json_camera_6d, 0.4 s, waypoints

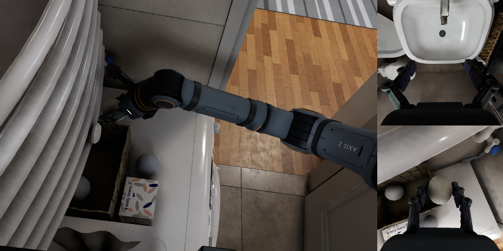R -194 -41 775, -67 14 73, 44 -72 54, 54. L -147 857 122, -13 54 83, 9 -83 55, 106. Camera 1659, 14 -54 -83
{"right": {"position": [-0.194, -0.041, 0.775], "rotation": [-0.605, -0.678, -0.417, 0.437, -0.721, 0.538], "gripper": 0.054}, "left": {"position": [-0.147, 0.857, 0.122], "rotation": [-0.987, -0.145, -0.066, 0.085, -0.830, 0.552], "gripper": 0.106}}

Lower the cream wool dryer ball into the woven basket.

{"right": {"position": [-0.198, -0.010, 0.759], "rotation": [-0.618, -0.632, -0.468, 0.356, -0.755, 0.551], "gripper": 0.053}, "left": {"position": [-0.147, 0.857, 0.123], "rotation": [-0.987, -0.146, -0.066, 0.086, -0.829, 0.552], "gripper": 0.106}}
